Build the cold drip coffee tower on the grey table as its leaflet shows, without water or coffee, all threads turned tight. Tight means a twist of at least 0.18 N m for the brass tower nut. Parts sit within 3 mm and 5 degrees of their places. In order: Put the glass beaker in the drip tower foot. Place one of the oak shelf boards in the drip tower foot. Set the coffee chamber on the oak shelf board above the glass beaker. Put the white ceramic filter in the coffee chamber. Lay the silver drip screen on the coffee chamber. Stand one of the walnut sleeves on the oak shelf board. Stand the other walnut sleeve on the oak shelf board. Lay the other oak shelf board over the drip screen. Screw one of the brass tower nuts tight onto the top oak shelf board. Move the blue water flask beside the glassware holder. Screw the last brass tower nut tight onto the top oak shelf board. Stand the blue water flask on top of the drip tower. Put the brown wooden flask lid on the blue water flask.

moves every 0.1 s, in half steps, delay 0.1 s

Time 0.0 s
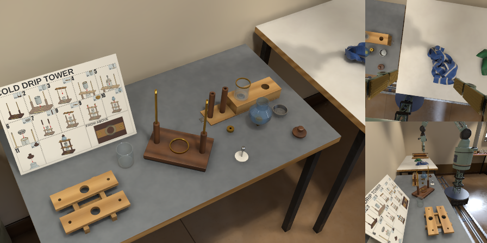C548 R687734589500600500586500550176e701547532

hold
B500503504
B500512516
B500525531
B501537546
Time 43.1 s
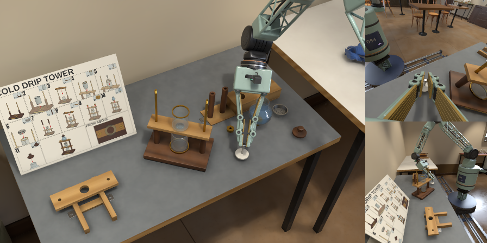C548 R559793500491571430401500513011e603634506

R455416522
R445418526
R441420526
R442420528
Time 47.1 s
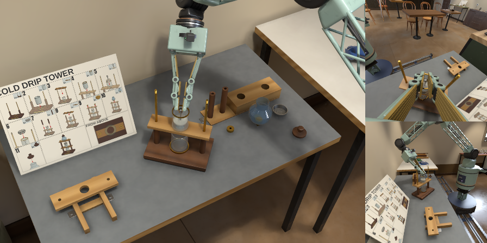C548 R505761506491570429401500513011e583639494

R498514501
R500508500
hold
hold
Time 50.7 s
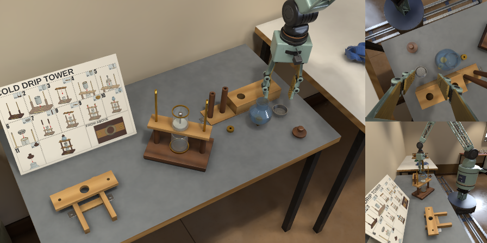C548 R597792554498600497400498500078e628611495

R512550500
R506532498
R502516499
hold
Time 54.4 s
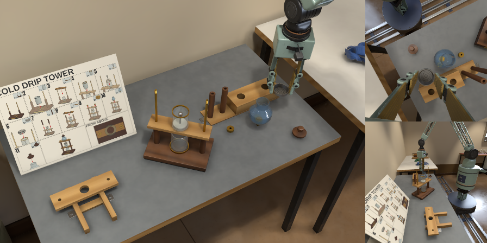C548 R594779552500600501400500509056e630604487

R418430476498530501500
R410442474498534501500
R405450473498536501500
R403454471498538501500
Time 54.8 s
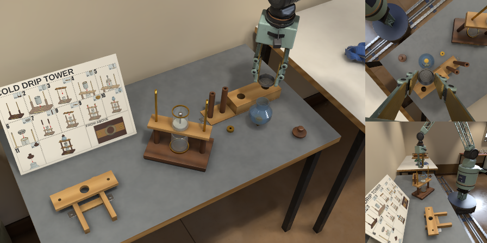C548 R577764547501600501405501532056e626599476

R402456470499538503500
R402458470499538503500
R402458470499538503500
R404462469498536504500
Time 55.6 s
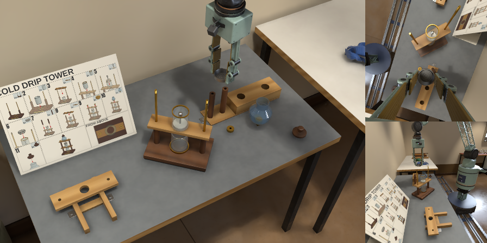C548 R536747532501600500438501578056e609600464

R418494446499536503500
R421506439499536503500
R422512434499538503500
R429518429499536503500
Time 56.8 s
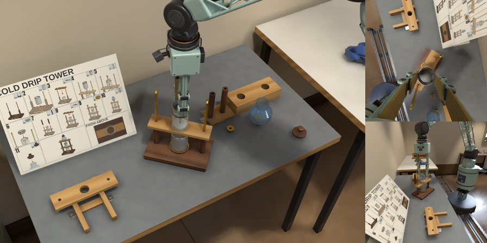C548 R505756504500600500486500599056e589607453

hold
R500502500
R499506503
R499508503
R501510502
R500510500
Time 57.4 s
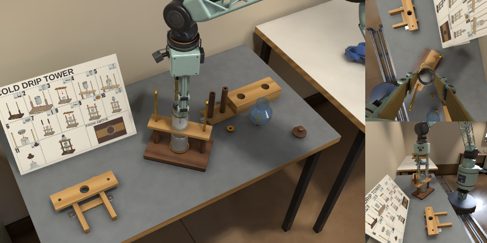C548 R505757504500600500486500599056e588607453

R500510500
R500508500
R500508500
R500508500
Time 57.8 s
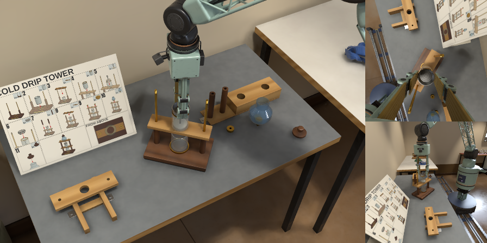C548 R505759504500600500486500599056e588608454

R500506500
hold
R500500500
hold
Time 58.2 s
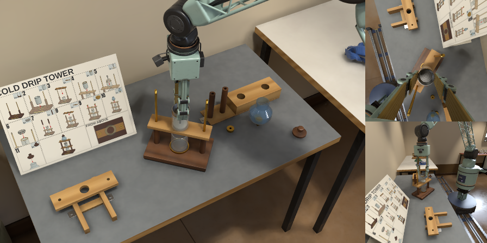C548 R505761504500600500486500599056e587608454

hold
R500500500500500500514
hold
hold
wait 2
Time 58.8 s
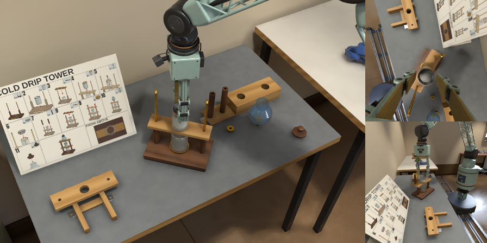C548 R505761504500600500486500599070e587608454

hold
R500494500
R500482500
R504460502
R508438509
R521436525500500500469
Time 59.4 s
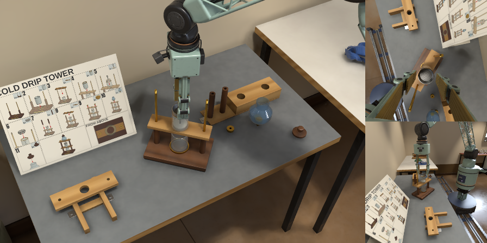C548 R505756505500600500486500599071e589607453

R539456546
R555486564
R563512573
R567526578
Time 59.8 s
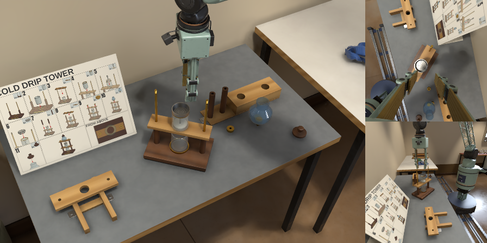C548 R512747514500600500486500599055e596603455

R568532580
R568532580
R568532580
R567534578
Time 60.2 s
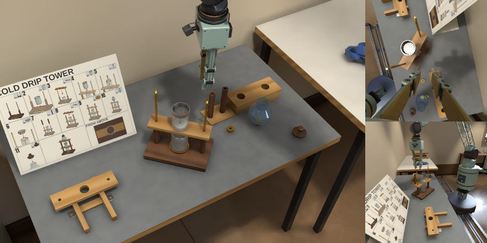C548 R527753531499600499486501599040e602605466

R566538577
R559548569
R548562557
R532568539
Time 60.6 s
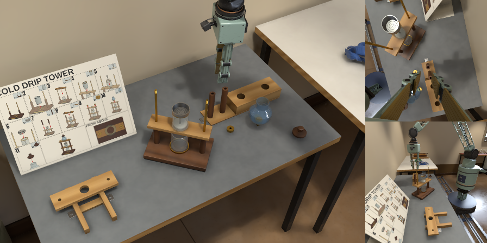C548 R541761547499600498486501599039e606609477

R517562520
R507550507
R503532501
R500518500
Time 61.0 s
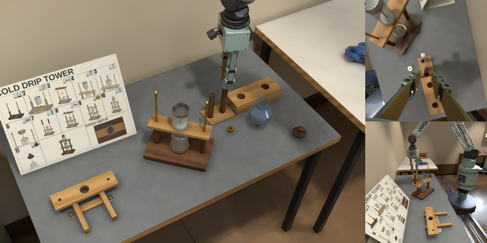C548 R545774553500600499486501599039e604614484

hold
hold
hold
hold
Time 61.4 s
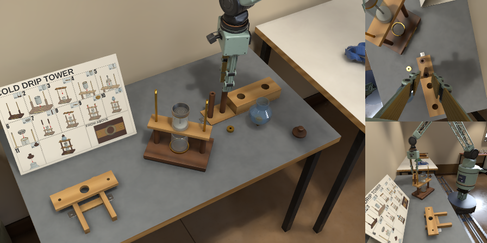C548 R546777553500600500486500599039e603615485

R500512500
R500524500
R498538501
R500540500
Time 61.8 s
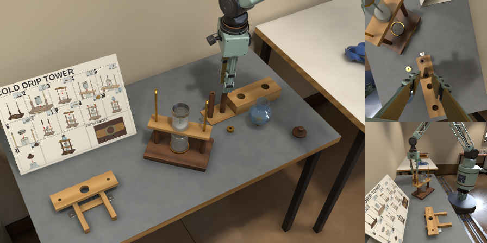C548 R545779553500600500486500599040e603616486

R500534500
R500522500
hold
R500502500
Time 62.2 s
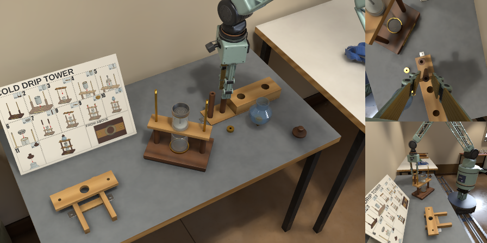C548 R545786553500600500486500599040e600620488

hold
R500500500500500500461
hold
R500502500
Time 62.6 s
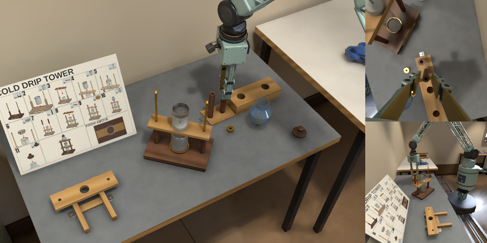C548 R545787553500600500486500599039e600620488

hold
hold
hold
hold
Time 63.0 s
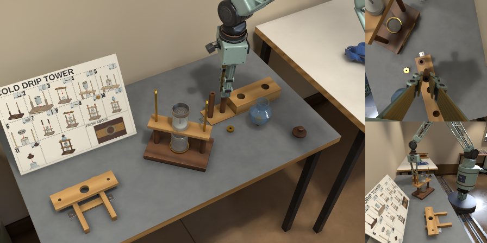C548 R545787553500600500486500599019e600620488

hold
R500488500
R500472500
R500442500
R499420498
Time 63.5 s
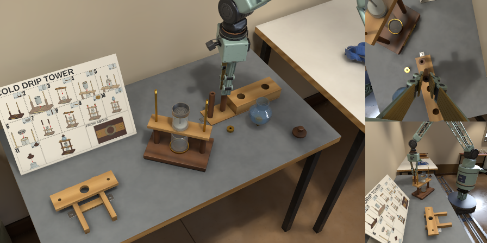C548 R545782553500600500486500599019e601618487

R498402497
R492396495
R483394487
R471398481
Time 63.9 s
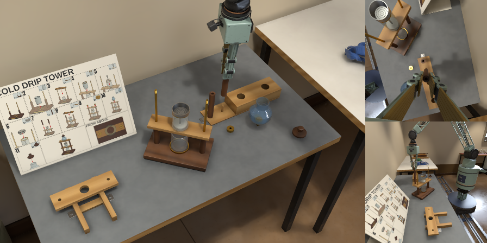C548 R544761552499600500486499599019e607609480

R458406472
R449414464
R439422456
R431432451
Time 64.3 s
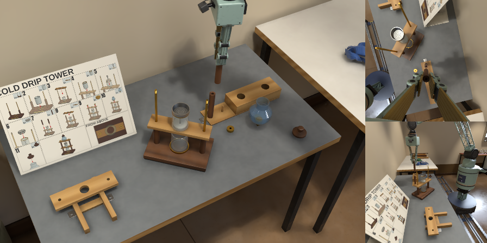C548 R535741545500600501486499599019e609603470

R423442447
R421450443
R418452443
R418452443
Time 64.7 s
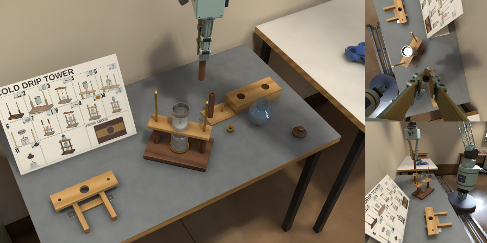C548 R519728534501600501486500599019e604602463

R418452443
R420452442
R421452443
R422454445
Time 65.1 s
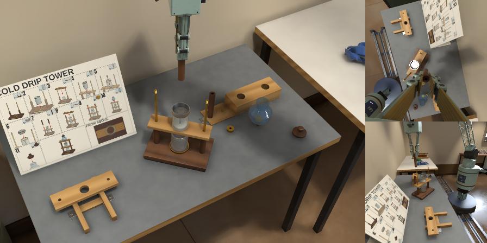C548 R502717521501600501486500599019e596603456

R428462451
R437476457
R455502470
R470524479
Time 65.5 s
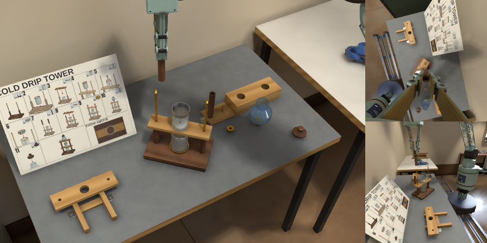C548 R488710511501600500486500599019e588607452

R485532491
R495524496
R500510500
R500502500
